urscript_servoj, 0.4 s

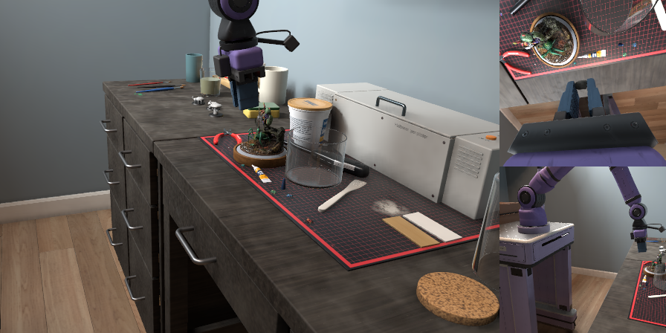R joints -2 48 -3 105 6 18 -5, 868 -70 148, 18 0 -98, -1 -100 0, 17. Camera 482 -889 358, 41 84 -36, 90 -42 5
servoj([-0.0353, 0.8316, -0.0465, 1.8241, 0.1101, 0.3065, -0.0809])
rq_move(208)

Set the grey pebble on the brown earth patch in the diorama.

servoj([-0.1245, 0.9034, -0.0663, 1.7777, 0.1266, 0.2578, -0.0179])
rq_move(224)
